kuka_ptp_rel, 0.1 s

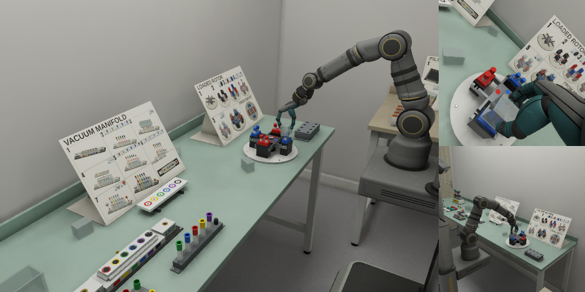R joints 5 17 1 110 14 23 -14, 521 -2 932, -11 7 -99, 99 0 -11, 30, tips 13 17 105, 20 60 105, 6 60 105. Torso joints 531. Base. Camera 2 1340 1523, 48 -76 -43, -85 -53 -1

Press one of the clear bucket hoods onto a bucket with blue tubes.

PTP_REL {A1 0.04, A2 0.32, A3 0.13, A4 0.17, A5 0.12, A6 -0.50, A7 -0.11}
GRIP(15.3)
